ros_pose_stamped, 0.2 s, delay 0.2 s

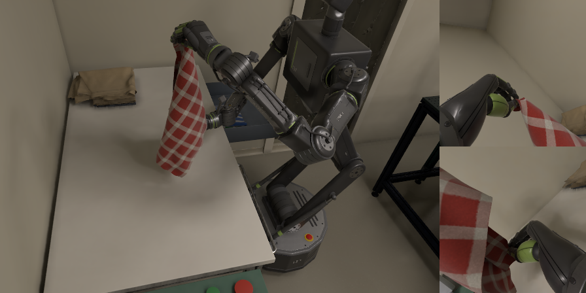R 581 79 967, 64 76 -11, 77 -64 8, 0, tips 14 43 124, 20 53 126, 4 51 125, -13 47 122, -28 49 109. L 568 113 1338, 46 -72 -52, -15 52 -84, 0, tips 15 -47 122, 23 -57 125, 4 -51 123, -13 -51 122, -28 -53 109. Base. Camera 737 1011 1759, -24 -71 -66, -96 26 6
right_pose: {position: {x: 0.5809, y: 0.0789, z: 0.9668}, orientation: {x: -0.661, y: -0.340, z: -0.617, w: 0.257}}
right_gripper: {position: 0.0000}
right_thumb: {thumb_x: 0.0141, thumb_y: 0.0435, thumb_z: 0.1241}
right_index: {index_x: 0.0195, index_y: 0.0534, index_z: 0.1263}
right_middle: {middle_x: 0.0037, middle_y: 0.0514, middle_z: 0.1251}
right_ring: {ring_x: -0.0128, ring_y: 0.0469, ring_z: 0.1219}
right_little: {little_x: -0.0280, little_y: 0.0488, little_z: 0.1094}
left_pose: {position: {x: 0.5682, y: 0.1127, z: 1.3380}, orientation: {x: -0.179, y: 0.854, z: -0.459, w: 0.170}}
left_gripper: {position: 0.0000}
left_thumb: {thumb_x: 0.0148, thumb_y: -0.0474, thumb_z: 0.1216}
left_index: {index_x: 0.0225, index_y: -0.0573, index_z: 0.1252}
left_middle: {middle_x: 0.0038, middle_y: -0.0510, middle_z: 0.1231}
left_ring: {ring_x: -0.0128, ring_y: -0.0513, ring_z: 0.1216}
left_little: {little_x: -0.0277, little_y: -0.0532, little_z: 0.1093}
base: {forward: 0.0000, left: 0.0000, turn_left: 0.000}

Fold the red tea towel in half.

right_pose: {position: {x: 0.5826, y: 0.0865, z: 0.9734}, orientation: {x: -0.610, y: -0.415, z: -0.620, w: 0.265}}
right_gripper: {position: 0.0001}
right_thumb: {thumb_x: 0.0181, thumb_y: 0.0653, thumb_z: 0.1140}
right_index: {index_x: 0.0194, index_y: 0.0374, index_z: 0.1196}
right_middle: {middle_x: 0.0046, middle_y: 0.0447, middle_z: 0.1222}
right_little: {little_x: -0.0279, little_y: 0.0496, little_z: 0.1094}
left_pose: {position: {x: 0.5167, y: 0.1063, z: 1.3384}, orientation: {x: -0.156, y: 0.857, z: -0.464, w: 0.158}}
left_thumb: {thumb_x: 0.0178, thumb_y: -0.0611, thumb_z: 0.1148}
left_index: {index_x: 0.0206, index_y: -0.0454, index_z: 0.1207}
left_middle: {middle_x: 0.0041, middle_y: -0.0492, middle_z: 0.1222}
left_ring: {ring_x: -0.0128, ring_y: -0.0512, ring_z: 0.1216}
left_little: {little_x: -0.0277, little_y: -0.0531, little_z: 0.1093}
base: {forward: 0.0001, left: 0.0002, turn_left: 0.000}
